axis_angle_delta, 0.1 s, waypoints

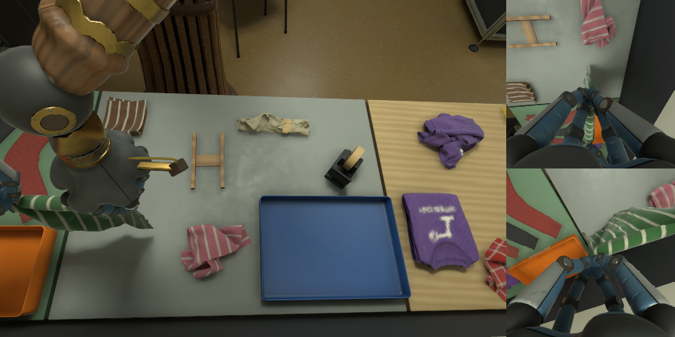R 756 -158 296, 13 3 -99, 94 33 13, 0, tips 0 -9 179, 11 -1 178, 2 10 177, -8 2 179. L 757 66 297, 11 -6 -99, 71 70 3, 0, tips 0 8 183, 9 -3 182, -1 -11 184, -12 1 183. Base. Camera 890 266 800, -37 7 -93, 1 100 7

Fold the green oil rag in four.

right position: 0.8 0.1 -0.8; thumb: 0.0 2.4 -1.7; index: -3.3 0.1 -2.5; middle: -0.3 -3.2 -2.4; ring: 3.4 -0.2 -2.7
left position: 0.7 0.7 -0.2; rotation: -0.66 0.75 0.00 0.3; thumb: 0.0 -3.4 -2.1; index: -4.1 0.3 -3.2; middle: 0.1 4.7 -3.3; ring: 4.3 -0.1 -3.2
base: 0.0 -0.1 0.0
